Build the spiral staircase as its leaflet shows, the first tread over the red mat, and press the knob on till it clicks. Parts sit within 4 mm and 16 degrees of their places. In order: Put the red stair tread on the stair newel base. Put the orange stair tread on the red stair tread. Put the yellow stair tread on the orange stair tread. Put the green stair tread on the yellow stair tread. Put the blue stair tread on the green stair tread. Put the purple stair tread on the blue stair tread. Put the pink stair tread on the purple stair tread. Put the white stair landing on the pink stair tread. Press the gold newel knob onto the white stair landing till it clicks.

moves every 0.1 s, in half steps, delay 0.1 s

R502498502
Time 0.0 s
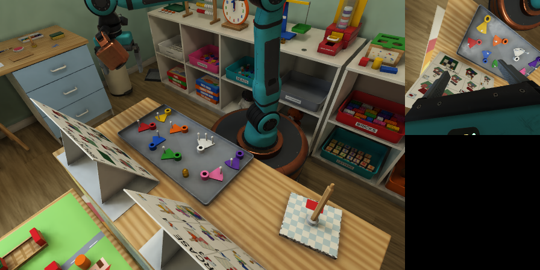C545 R423602436500600500600500500110

E509503
E533510
E567520
E600530
E624537
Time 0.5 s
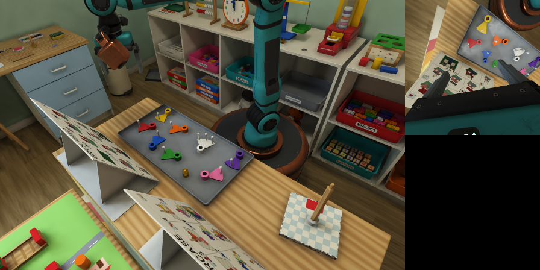C545 R423602436500600500600500500110

E634540
E629539
E608533
E574522
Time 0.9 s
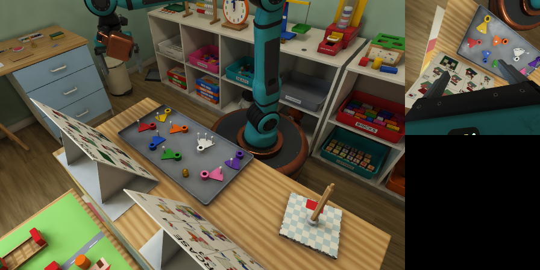C545 R423602436500600500600500500110

hold
hold
hold
hold
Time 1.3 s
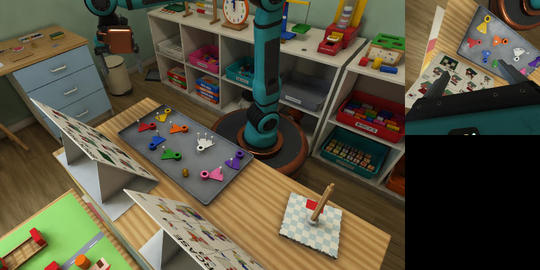C545 R423602436500600500600500500110

hold
hold
R502502502498498500460
R506526506490494500460
R508558512480486500460
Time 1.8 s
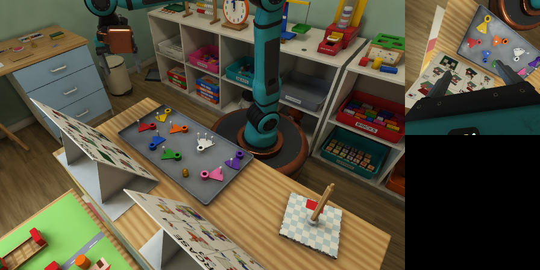C545 R423603436500600499600500501078

R514598519466478499468
R518626524455472496500
R521640527448470494500
R522644529444468490500
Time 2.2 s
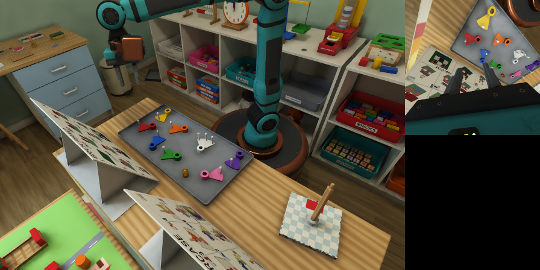C545 R426622439504597477599499516046

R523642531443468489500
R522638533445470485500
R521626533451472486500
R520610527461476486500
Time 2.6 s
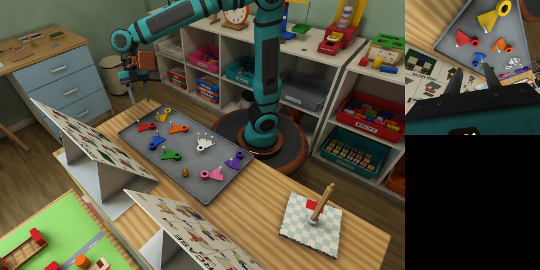C545 R429648444519583448594500535046

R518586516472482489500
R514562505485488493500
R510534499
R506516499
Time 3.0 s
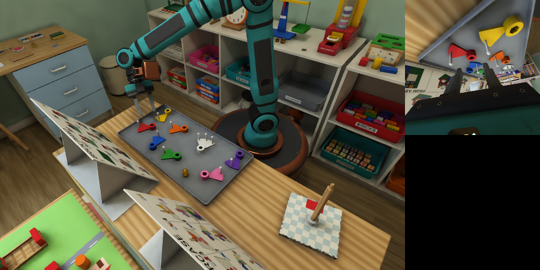C545 R431658445526577442591500541046

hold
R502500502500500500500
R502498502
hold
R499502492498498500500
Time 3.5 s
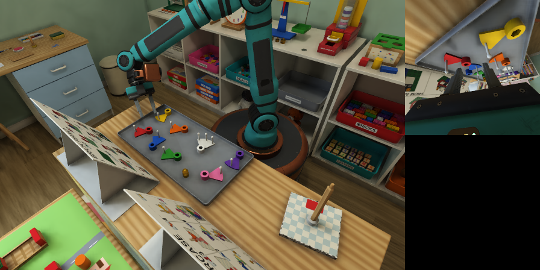C545 R431659445527577442591500542046

R494512473498492500500
R493524454498488500500
R496530442500490500500
R503532445500494500500
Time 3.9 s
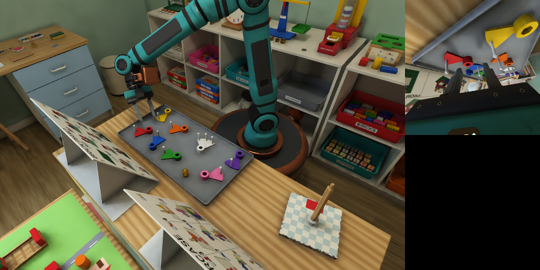C545 R430662439530576443589500546046

R507530457500496500500
R510528467
R510526474
R509520481
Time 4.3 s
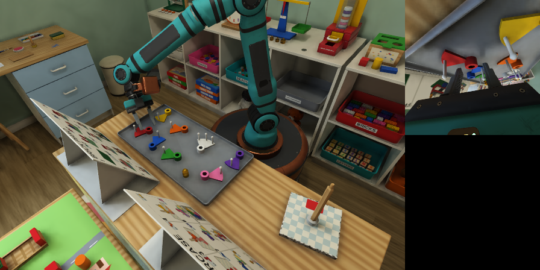C545 R431667432531576443588500548046

R506512491
hold
hold
hold
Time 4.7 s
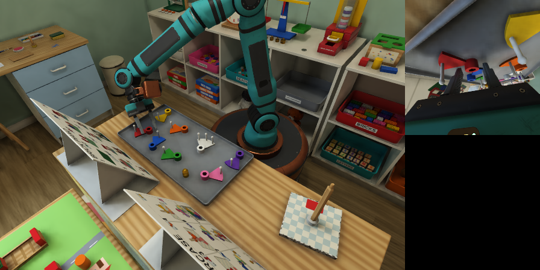C545 R432669431531576443588500548046

hold
hold
R501496502
R503494503
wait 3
R502498500500500500460
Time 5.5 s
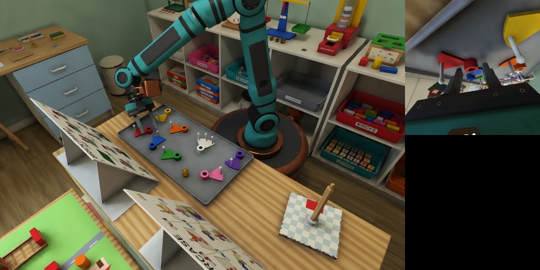C545 R432669431531576443588500548046

R502498500500500500460
R501498502500500500460
hold
hold
hold
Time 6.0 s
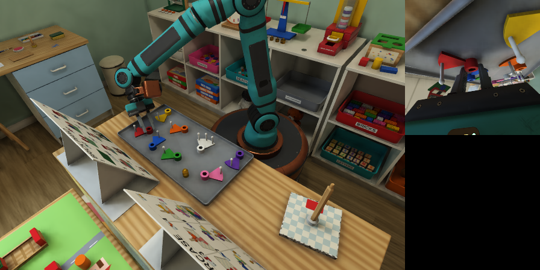C545 R432669431531576443588500548026

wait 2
R510470494500506502500
R521442482500514502500
R544414463500526502500
R567406444500538500500
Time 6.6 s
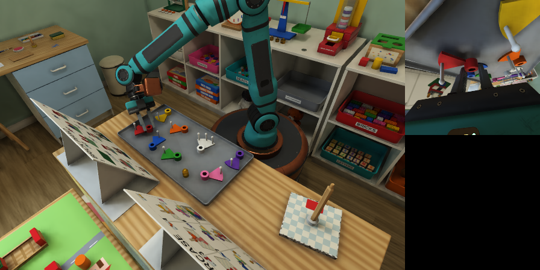C545 R436660428525577441592500539026

R585410429498548500500
R595418420498554500500
R602428416498556502500
R607434414498556502500
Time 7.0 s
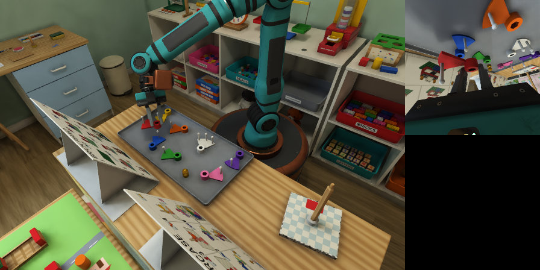C545 R449649416509577437599500514026

R610442412496554502500
R612448412496552501500
R610456412496548501500
R609460414498544501500
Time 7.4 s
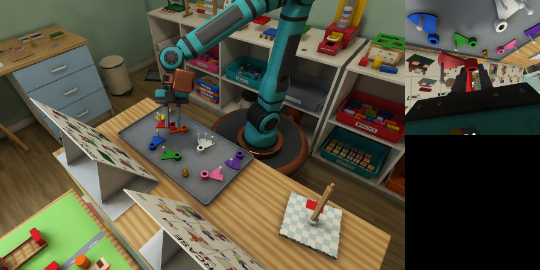C545 R469640399488577437598500481026

R604464419496540502500
R600468423496536500500
R596472426496534500500
R593474428497532500500
